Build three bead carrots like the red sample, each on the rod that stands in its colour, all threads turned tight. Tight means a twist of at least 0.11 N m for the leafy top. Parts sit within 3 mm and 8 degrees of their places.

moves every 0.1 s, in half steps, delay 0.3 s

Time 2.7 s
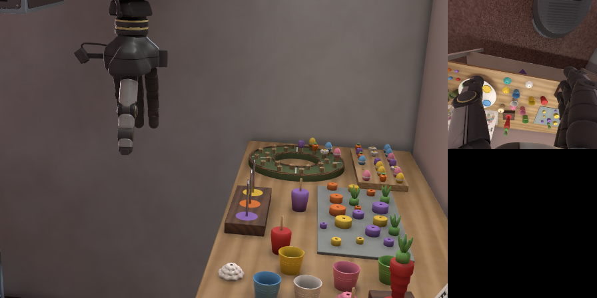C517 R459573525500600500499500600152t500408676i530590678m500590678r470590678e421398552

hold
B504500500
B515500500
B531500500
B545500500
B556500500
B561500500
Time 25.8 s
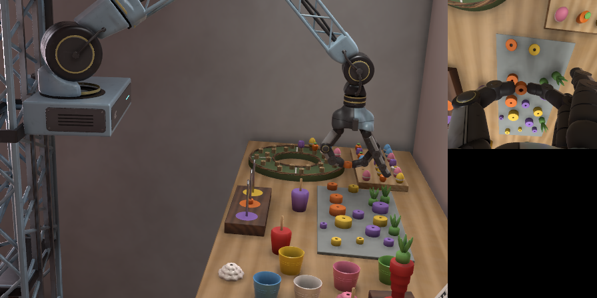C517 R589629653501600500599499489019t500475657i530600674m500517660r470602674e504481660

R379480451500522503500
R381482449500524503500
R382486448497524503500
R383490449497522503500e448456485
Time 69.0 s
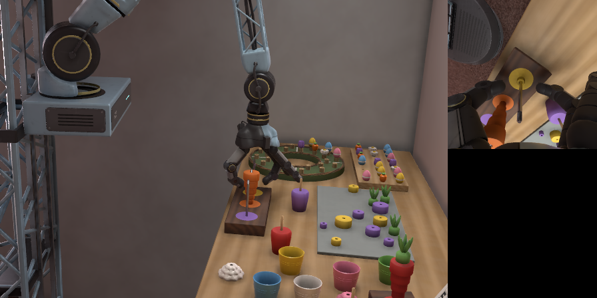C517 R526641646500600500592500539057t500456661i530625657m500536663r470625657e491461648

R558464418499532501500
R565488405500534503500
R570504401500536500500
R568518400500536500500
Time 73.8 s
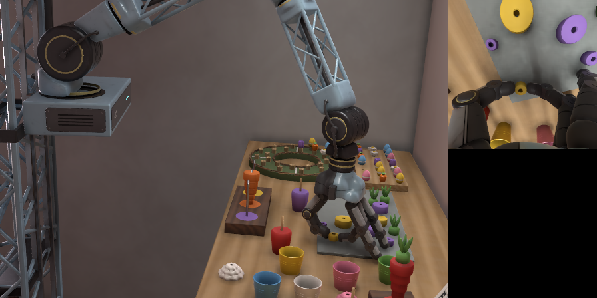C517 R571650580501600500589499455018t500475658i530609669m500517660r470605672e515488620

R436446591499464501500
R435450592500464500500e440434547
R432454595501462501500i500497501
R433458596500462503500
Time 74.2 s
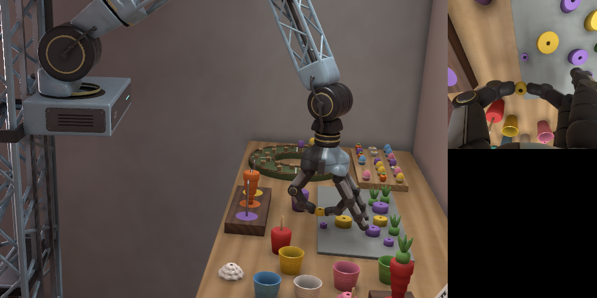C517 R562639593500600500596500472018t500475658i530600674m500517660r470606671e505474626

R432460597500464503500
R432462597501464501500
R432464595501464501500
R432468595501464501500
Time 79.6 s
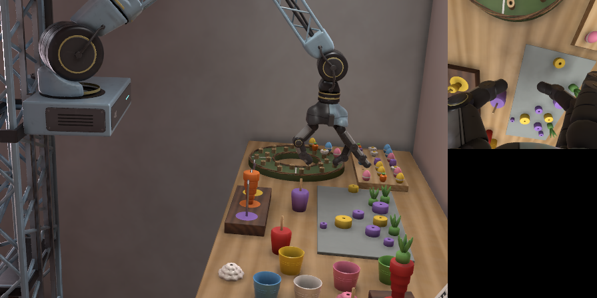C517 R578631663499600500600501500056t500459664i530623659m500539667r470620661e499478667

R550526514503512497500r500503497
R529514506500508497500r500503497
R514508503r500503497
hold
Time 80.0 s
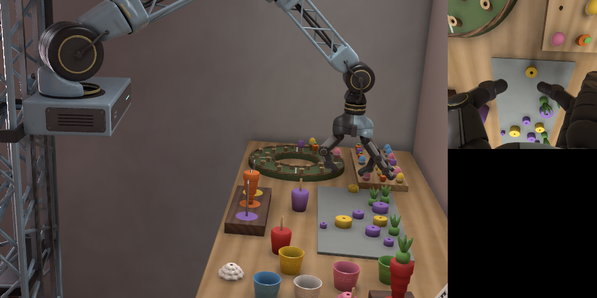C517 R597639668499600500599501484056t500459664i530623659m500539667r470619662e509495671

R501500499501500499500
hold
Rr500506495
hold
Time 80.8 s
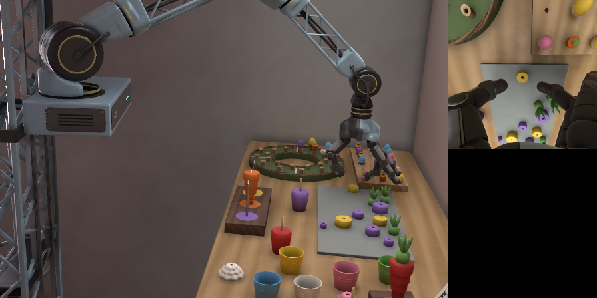C517 R601641669500600500598500481056t500459664i530622659m500539667r470617664e511499671

R500542503t500502497m500496498
R499540501m500496499
R500532500t500501500m500495500
R500522500t500502501m500495500
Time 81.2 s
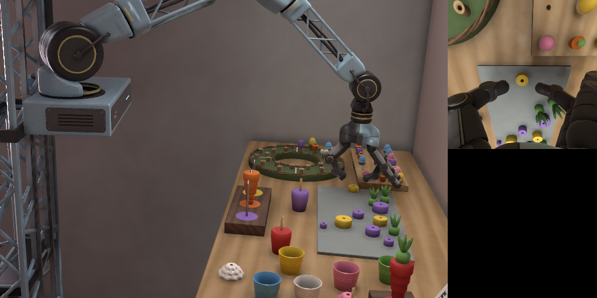C517 R601646669500600500598500481047t500464659i530621660m500534661r470619662e513502671

R500512500t500503501m500495500
Rm500495500
Rt500505500m500495500
Rt500506500m500495500
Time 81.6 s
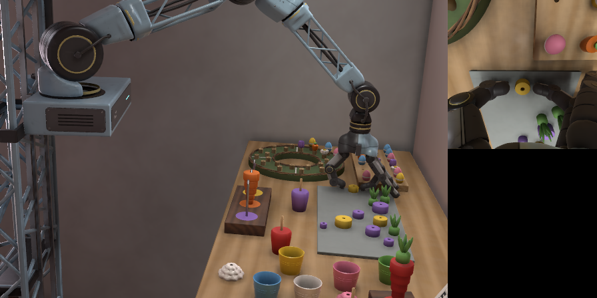C517 R601653670499600500598501481041t500465658i530621660m500529660r470619662e514507671

Rm500495500
Rt500504500m500495500
Rt500499500m500499500
Rt500501499i500502498m500497498r500504496
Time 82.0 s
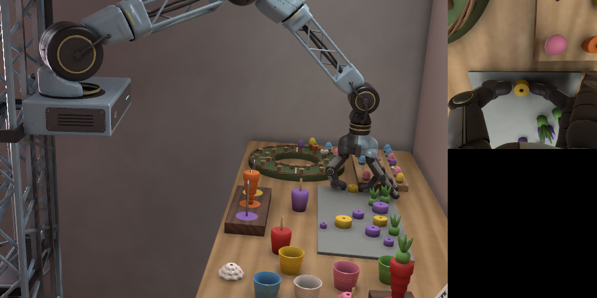C517 R601653670500600500598500481030t500469658i530621660m500523660r470619662e515507671

Rt500503498i500499501m500494497r500501499
Rt500505497i500494505m500493496r500497503
R499498499t500504498i500492506r500494504
R499492499t500506498i500491506m500492497r500493505
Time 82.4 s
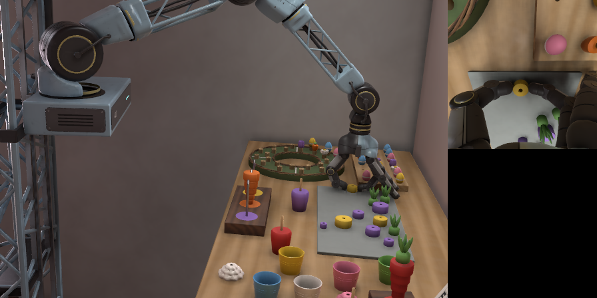C517 R601653670500600500598500481027t500471658i530621660m500521660r470619662e515507671

R494480497500498500500i500493505r500492506
R486466497500496500500i500492505r500492505e483468505
R471448492500492500500i500492505r500493505
R452434487500488500500i500493504r500496502
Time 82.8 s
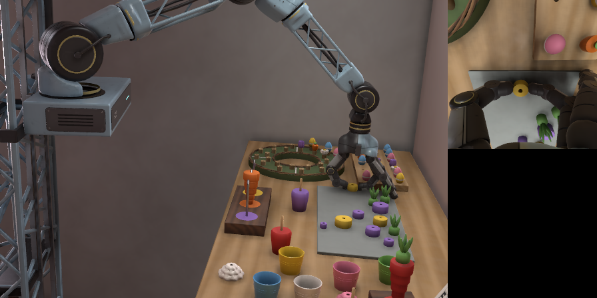C517 R601653669500600500598500481025t500472657i530614666m500520659r470614666e514506671

R432432479499484501500i500494504r500496502
R415438472500480503500i500495503r500501499
R402446470500476503500
R395454466500474500500i500499500
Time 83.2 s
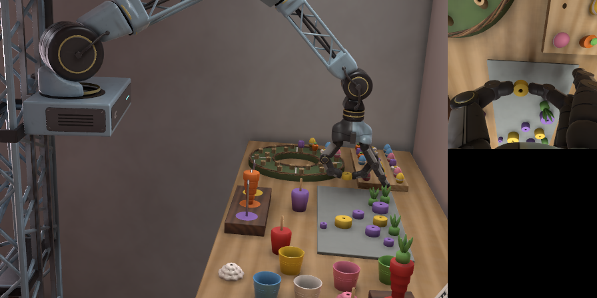C517 R594641667501600500599499488024t500472658i530604672m500520660r470606672e509496670

R391460467499474501500
R390464465500476503500i500499500r500505497
R390468465500476503500i500497501e443430471
R388470464500476503500
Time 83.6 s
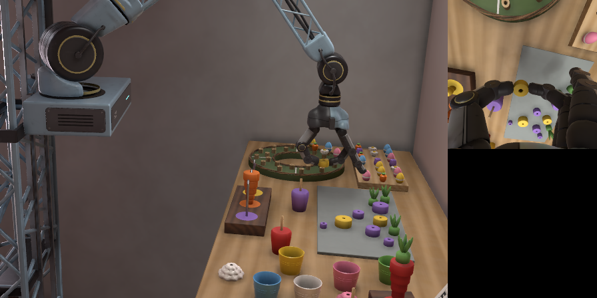C517 R574631661501600500600499505024t500472658i530600674m500520660r470603673e499476665

R387472465499474501500i500496501
R390474465499476501500
R395480466500478503500
R408484470500480503500
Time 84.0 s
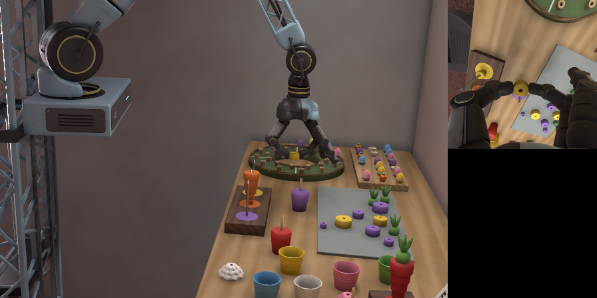C517 R551624655501600500598499522024t500472658i530597675m500520660r470607671e487461658

R427490477500484503500
R450494484499488501500
R472498490
R486500497
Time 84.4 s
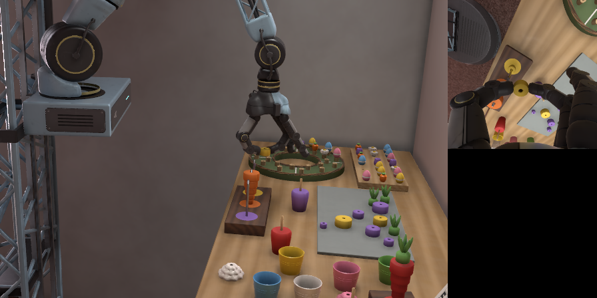C517 R531620648501600500593499537024t500472658i530595676m500520660r470608671e476450650

R496500498500500503500
hold
hold
hold
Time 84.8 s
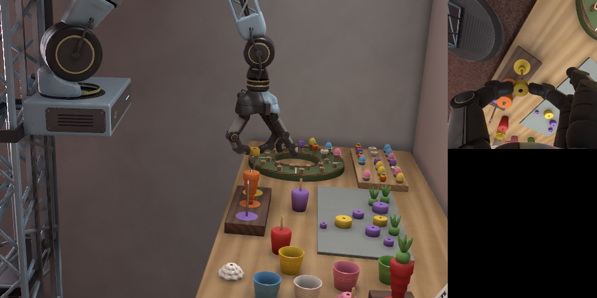C517 R525620647501600500592500540024t500472658i530595676m500520660r470608671e473448648

hold
R501504501
R501508501
R503516503
R501524501
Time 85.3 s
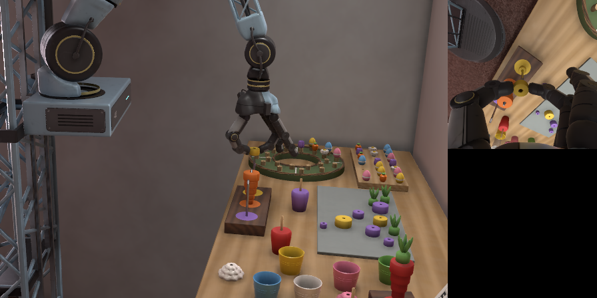C517 R525620647500600500592500540024t500472658i530595676m500520660r470608671e473448648

R501538501
R500550500
R500564500
R500568500
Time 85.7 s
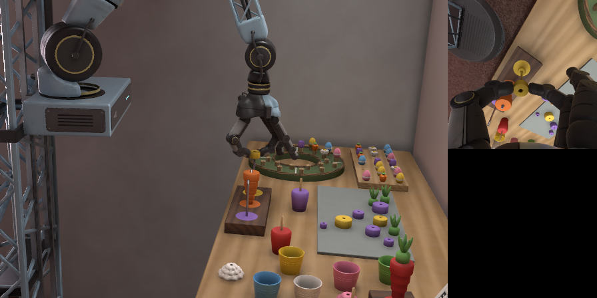C517 R526623647500600500592500540024t500472658i530595676m500520660r470608671e476450649

R500558500
R499538499
R499516499
hold
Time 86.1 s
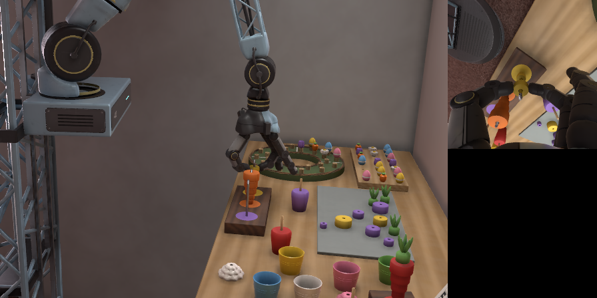C517 R526635647499600500592501540024t500472658i530595676m500520660r470608671e486457649

R500500500
hold
Rt500503499m500493497
R500500500t500501500m500498499
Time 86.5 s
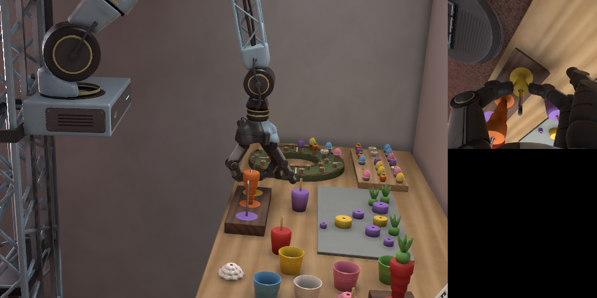C517 R526640647500600500592500540024t500472658i530595676m500520660r470608671e490461648

R500502500t500499500m500501500
hold
Rt500499500
R500498500t500499500m500501500
R500492500t500497500i500502499m500503500r500501499
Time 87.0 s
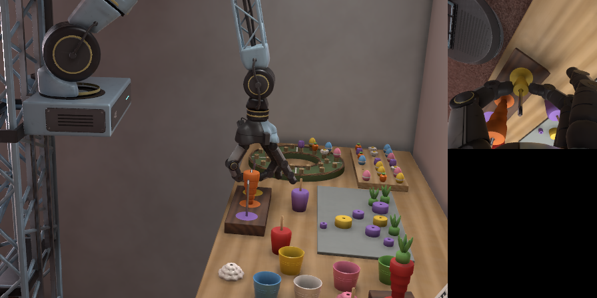C517 R526641647500600500592500540027t500471658i530595676m500521660r470608671e490461648

R501476499t500493500i500511495m500510500r500506496
R504460499t500491502i500516491m500512500r500511492
R513442494t500489508i500520488m500512504r500510493e456464505
R526432487t500490511i500518488m500511509
R551438478t500492511i500514490m500509510r500506495
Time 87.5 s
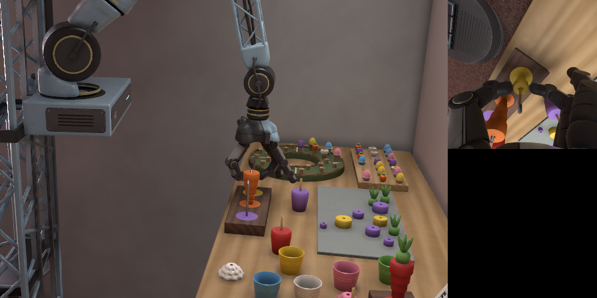C517 R526639647500600500592500540033t500469658i530598675m500525660r470607671e489460648

R572452466t500496506r500506495
R593478456t500497503i500504496r500506494
R604496454t500500499r500505496
R610514451t500501498r500503497
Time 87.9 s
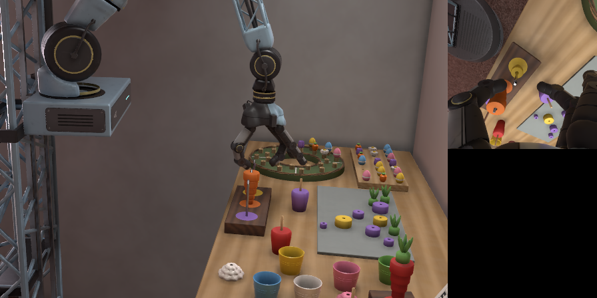C517 R529628645500600500592500540058t500458666i530618662m500539667r470617664e481453648

R611520450t500503497i500501499r500505496
R611526450t500502498e566556480
R610528451500500497500t500501499r500503497e565560482
R610532451
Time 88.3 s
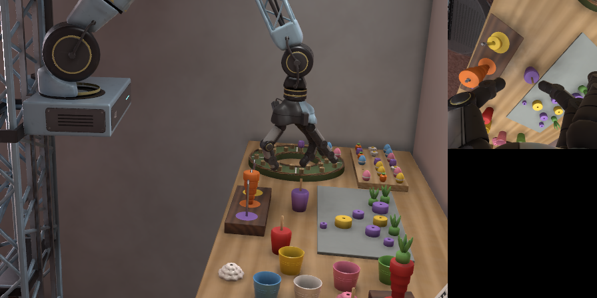C517 R551624635499600500592501540065t500454671i530624657m500542671r470621660e488458643

R611532450
R610534451
R607536454
R600536455
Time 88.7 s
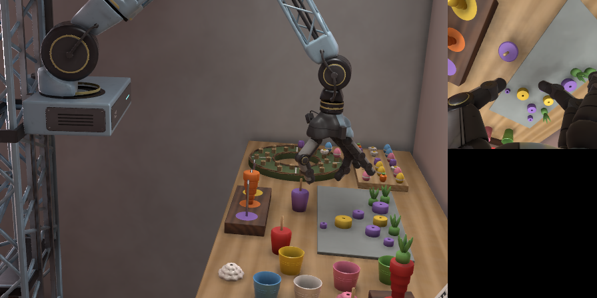C517 R574630625499600500591501540063t500456669i530624657m500542671r470625657e502471639

R590532459
R567528469
R546522479
R526512490
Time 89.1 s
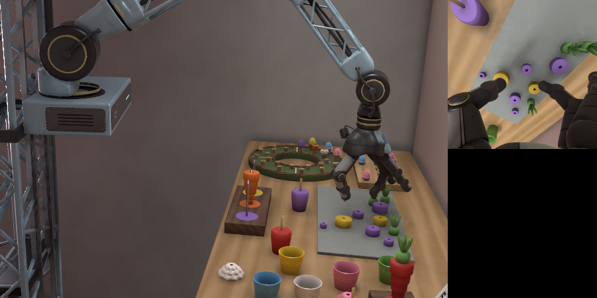C517 R595637615499600500592501540063t500456669i530624657m500542671r470625657e514487632

R513506496
R504500499
hold
hold
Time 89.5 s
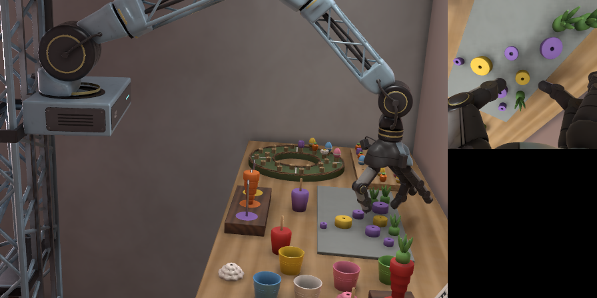C517 R606641610499600500592501540063t500456669i530624657m500542671r470625657e520497629

hold
R500500500500502500500
hold
hold
R497512500t500502497m500498497
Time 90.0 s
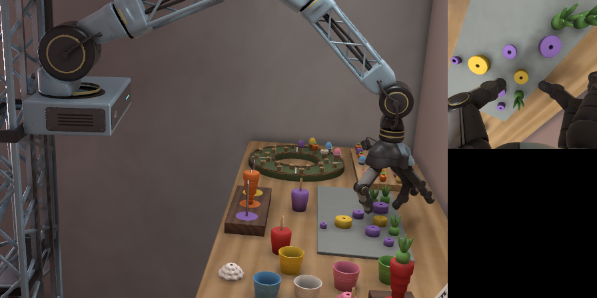C517 R607641610500600500592500540063t500456669i530624657m500542671r470625657e520497629

R494524500t500505493m500494493
R494538500t500505493m500495493
R496542501t500503494m500495492
R499540501m500496495
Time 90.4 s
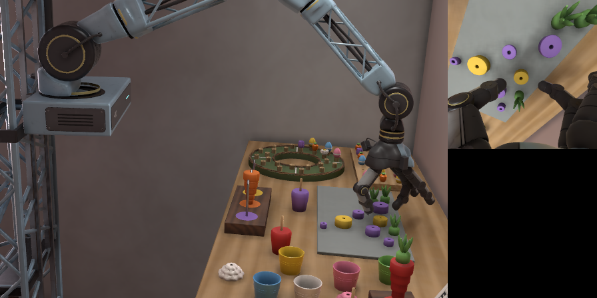C517 R606643610500600500592500539060t500457668i530624657m500541670r470625657e520498629

R499532501t500501498m500496497e508522506
R499522499t500501498m500496499
R500510500t500502499m500495500
R501502499t500503499m500495500
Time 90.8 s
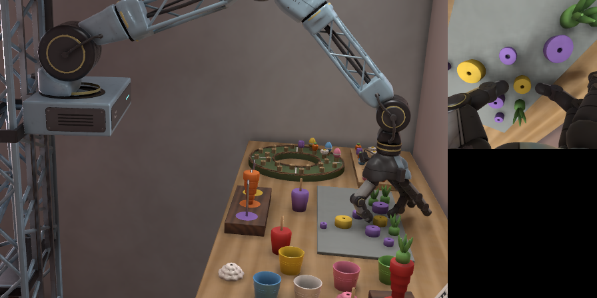C517 R606651610500600500592500539048t500462660i530624657m500534661r470625657e522503628

Rt500504500m500495500
Rm500495500
Rt500503500m500495500
Rt500505500m500495500
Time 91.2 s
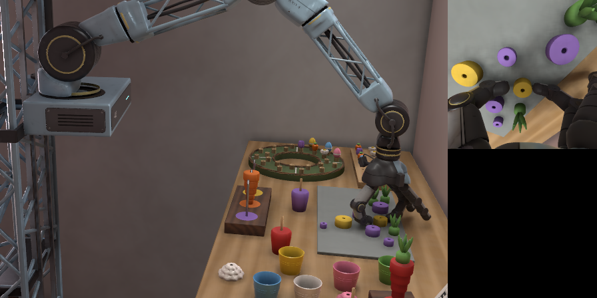C517 R606653610500600500592500540041t500465658i530624657m500529660r470625657e523505629

Rt500506500m500495500
Rt500501500i500500501m500498499r500499501
Rt500502499i500498502m500495497r500495504
Rt500504498i500493506m500492496r500493506
R500498500i500493506m500492496r500493506
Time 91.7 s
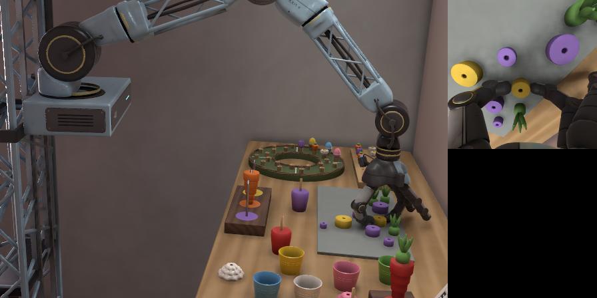C517 R606653610500600500592500540032t500469658i530624657m500524661r470625657e523505629

R499490501t500506498i500492506m500491497r500492506
R493476504i500492506r500492506
R483460508i500492506r500492506
R465444515i500492505r500492505
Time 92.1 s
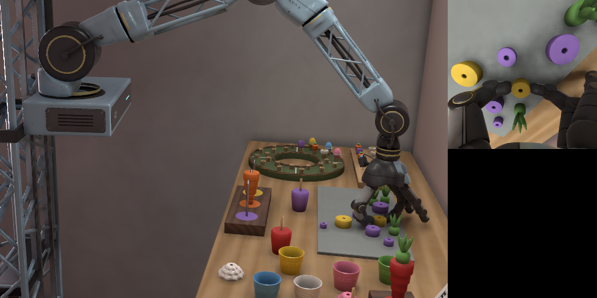C517 R606653610500600500592500540031t500469658i530619661m500523660r470619662e523505629

R447432524i500492505r500492505
R423428535i500492505r500492505
R406432542i500492505r500492505
R393442546i500492504
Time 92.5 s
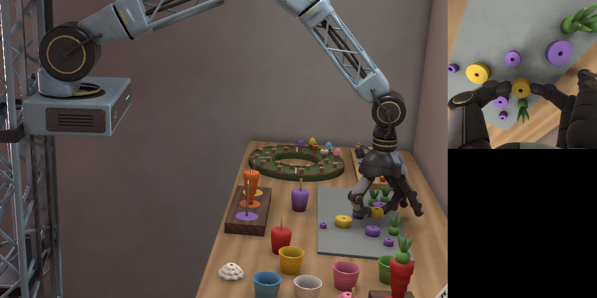C517 R602646611500600500592500539031t500469658i530610668m500523660r470610669e520497630

R386450550
R382456551e429420535
R380460553500498503500i500496502e429426535
R381464554e428432531
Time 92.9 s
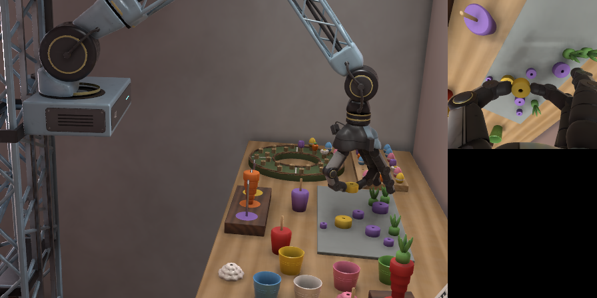C517 R585632620501600500592499539031t500469658i530601674m500523660r470600674e508478635

R380468553e427436526
R379472551e427442526
R382476551
R390484549
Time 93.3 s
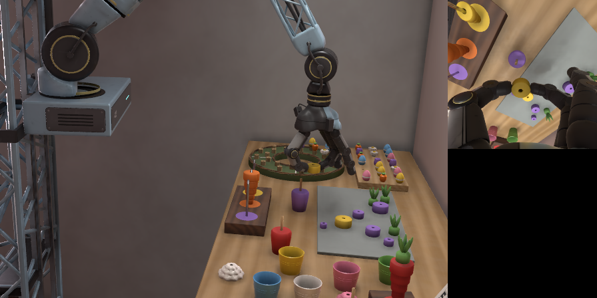C517 R561624631501600500592499540031t500469658i530595676m500523660r470599675e493461641

R402492544
R425500533
R448504523
R473506511
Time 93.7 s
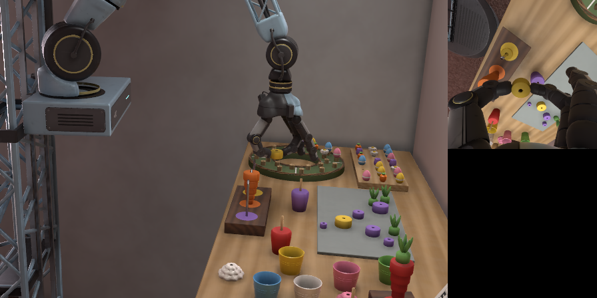C517 R540619640501600500592499540031t500469658i530594677m500523660r470599675e478450646

R488504505
hold
hold
R500500500
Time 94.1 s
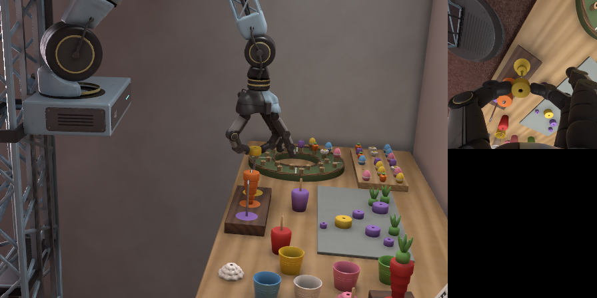C517 R525620646500600500592500540031t500469658i530594677m500523660r470599675e473447648

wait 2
R501502501
R503506500
R504512502
R503518500
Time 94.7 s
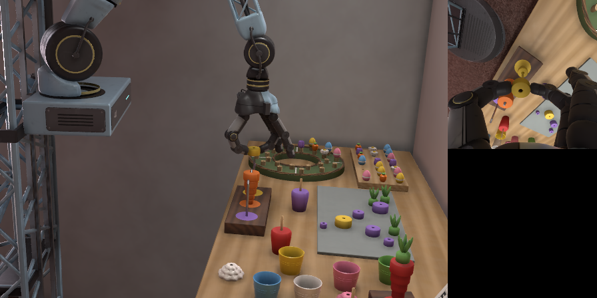C517 R525620647500600500592500540031t500469658i530594677m500523660r470599675e473447648

R503528500
R500536500
R500548500
R499554499
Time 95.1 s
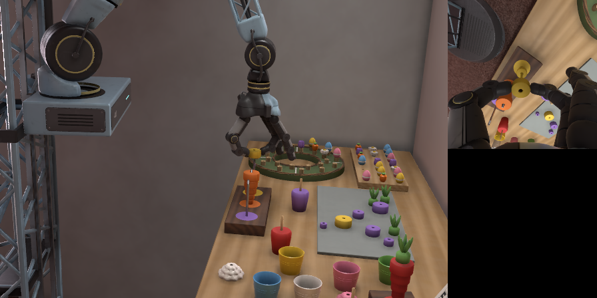C517 R526622647500600500592500540031t500469658i530594677m500523660r470599675e475449649

R500546500
R500530500
R500514500
R500504500
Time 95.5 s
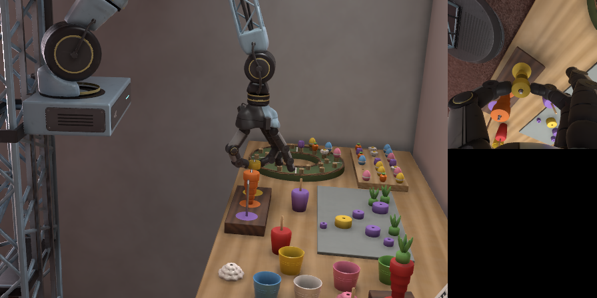C517 R526631647500600500592500540031t500469658i530594677m500523660r470599675e483455649

hold
hold
Rt500503499m500495498
R500502500t500501500m500499500
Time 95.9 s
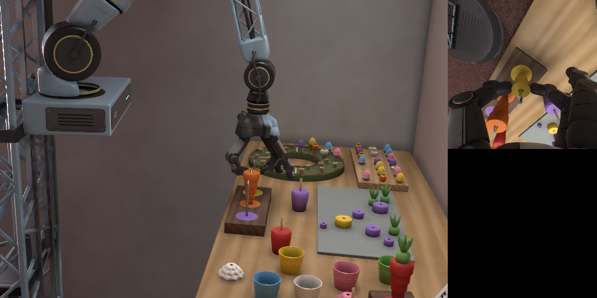C517 R526636647500600500592500540031t500469658i530594677m500523660r470599675e486458649

Rt500499500m500501500
hold
R500498500t500498500m500501500
R500492500
R501478499t500494500i500502499m500505500r500502499
R503462497500498500500t500492503i500516491m500510499r500513492
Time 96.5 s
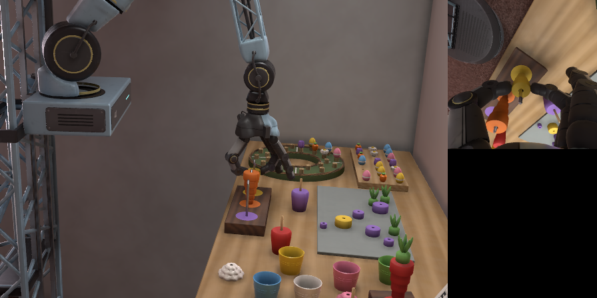C517 R526636647500600500592500540033t500468658i530594677m500525661r470599675e487458648

R509444492500494500500t500490509i500517491m500512505r500515491
R519434485500490500500t500491512i500517490m500512510r500514490
R538438471500482500500t500490515i500516489m500510514r500511491e467472482
R557452459500472500500t500494510i500513490m500507510r500506495
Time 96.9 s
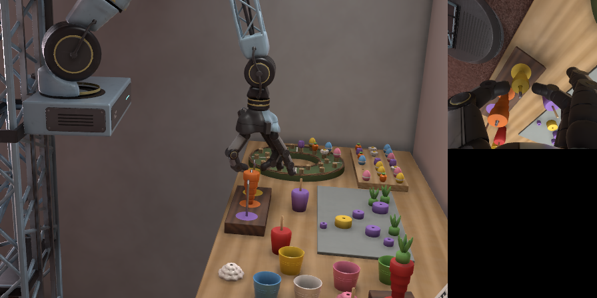C517 R526632647500600500591500540042t500464659i530598675m500529661r470602673e483455648

R577480445500462500500t500497504i500509492r500507494
R588502439500458500500t500498501i500504496
R591520433500454500500t500501499i500504496r500505496
R594528433500454500500t500504497i500503497
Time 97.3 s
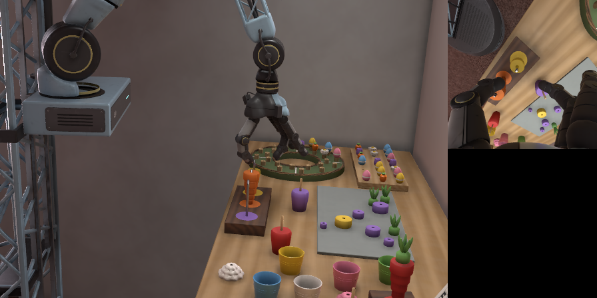C517 R531621643500600500587500549067t500453672i530618663m500543673r470614666e477449644

R591536433500452500500t500503498r500505495
R592540435500452497500r500505496
R591546436500454497500i500503497r500505496
R586548437500456497500i500503497
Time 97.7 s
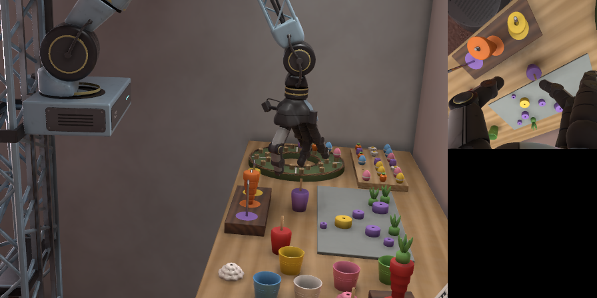C517 R551622628500600500565500576071t500451675i530620661m500545676r470618663e488456633

R576550444500458500500i500503497r500505496e555566450
R567548452500462497500i500503497e546562458
R550540465500472497500
R534532477500482497500i500505496r500502498
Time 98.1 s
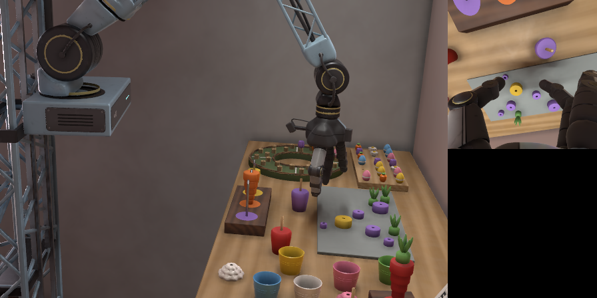C517 R569631615499600500536500593069t500453674i530618663m500545676r470622660e501469620

R516520488
R507510496499496499500
R503502500i500505496
Ri500504496
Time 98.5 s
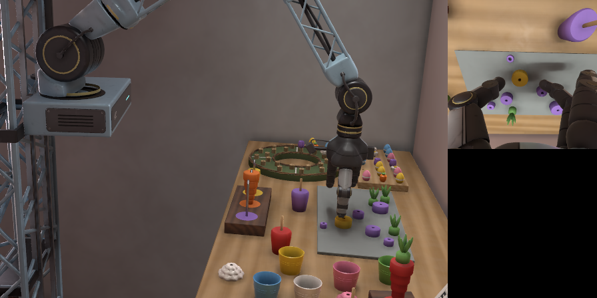C517 R580640607499600500516500599069t500453674i530616664m500545676r470623659e509480613

hold
Ri500504496
hold
hold
